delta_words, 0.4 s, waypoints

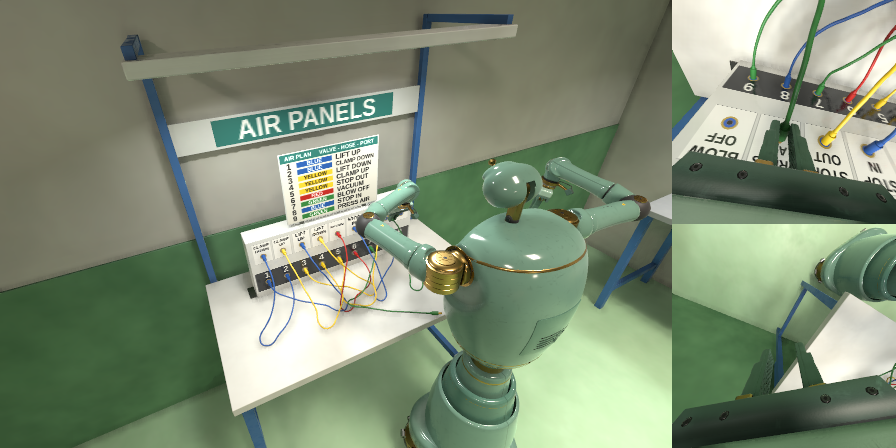R 837 802 1277, -19 98 7, -42 -1 -91, 31. L 221 833 1290, -20 89 42, -90 0 -43, 13. Base. Camera 1079, -2 55 83, 100 4 0

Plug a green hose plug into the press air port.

R right 0 L right 1 tipaway 0 close 13 B500500500
